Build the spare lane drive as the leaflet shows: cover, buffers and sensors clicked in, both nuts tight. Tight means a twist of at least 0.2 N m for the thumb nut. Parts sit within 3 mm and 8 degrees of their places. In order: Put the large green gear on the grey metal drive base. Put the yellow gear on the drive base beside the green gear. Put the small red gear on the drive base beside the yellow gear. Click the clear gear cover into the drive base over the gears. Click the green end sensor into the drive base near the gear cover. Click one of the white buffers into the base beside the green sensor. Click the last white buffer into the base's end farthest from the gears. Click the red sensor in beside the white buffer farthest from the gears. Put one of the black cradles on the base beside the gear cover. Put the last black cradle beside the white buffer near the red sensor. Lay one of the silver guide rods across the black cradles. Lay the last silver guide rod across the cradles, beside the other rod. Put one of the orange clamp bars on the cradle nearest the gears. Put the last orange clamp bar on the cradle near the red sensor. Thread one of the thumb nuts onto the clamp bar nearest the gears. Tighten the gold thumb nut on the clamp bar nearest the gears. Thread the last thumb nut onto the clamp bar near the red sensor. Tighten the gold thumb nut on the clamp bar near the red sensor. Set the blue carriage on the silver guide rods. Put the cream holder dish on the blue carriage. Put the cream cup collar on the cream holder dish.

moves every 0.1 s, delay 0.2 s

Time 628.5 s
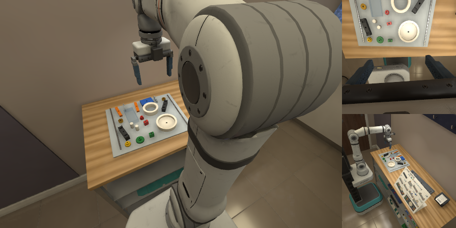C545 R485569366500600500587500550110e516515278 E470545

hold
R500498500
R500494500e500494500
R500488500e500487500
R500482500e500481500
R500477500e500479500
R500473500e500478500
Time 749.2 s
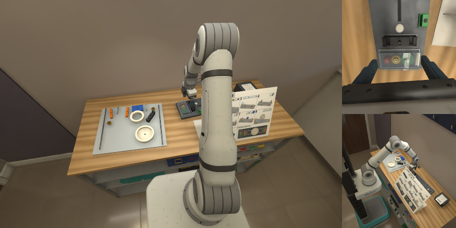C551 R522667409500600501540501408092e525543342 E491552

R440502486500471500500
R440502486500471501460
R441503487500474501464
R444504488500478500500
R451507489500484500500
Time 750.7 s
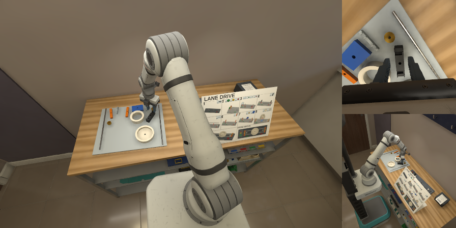C551 R469674397500600501591501458037e498549339 E491552

R500516500499501500500
R500521500
R501521500
R501516500
R500512499
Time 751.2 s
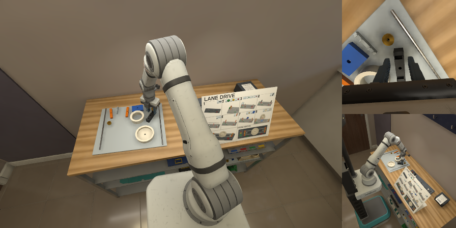C551 R469682397500600500590500457037e496553343 E491552

R499506500
hold
hold
R500499500500500500473
hold
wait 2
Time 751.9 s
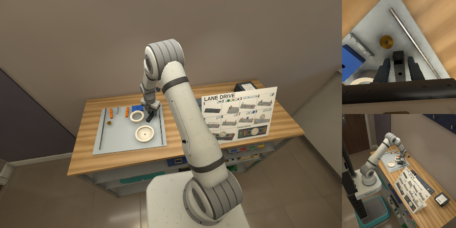C551 R469685397500600500590500457037e496555344 E491552

hold
hold
hold
hold
R500488500
R502475500
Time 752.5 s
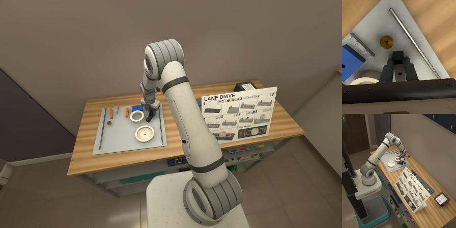C551 R469685397500600500590500457021e496555344 E491552

R508460502501498500500
R517455504500496500500
R533461509500495500500
R548474514499494500500
R556487517499492500500
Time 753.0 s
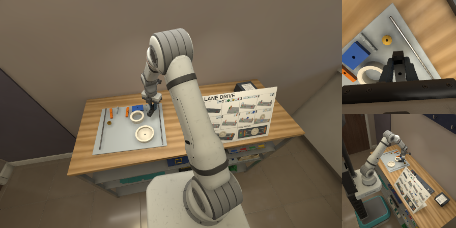C551 R476667399500600501592501461021e503544338 E491552

R559496517500491500500
R559500516500490499500
R560500516500490499500
R559500517500490500500
R559500517500490500500
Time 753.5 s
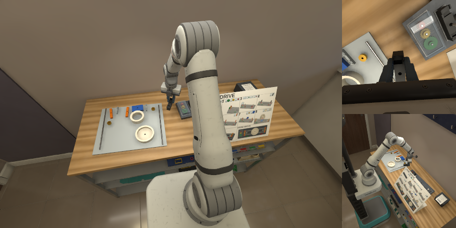C551 R506664408499600500597501477021e519543341 E491552

R559499517500489500500
R559500517500489499500
R559500517500489499500
R559500517501489500500
R559499516501489500500
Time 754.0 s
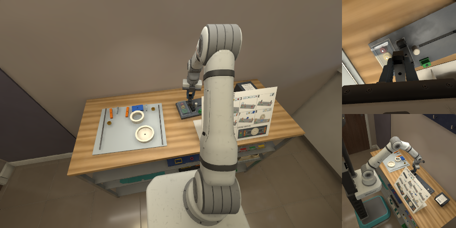C551 R537664417499600500600501496021e535547346 E491552

R560499516500490499500
R559500517500490499500
R559500517500491500500
R559500517500492500500
R559500517500492500500
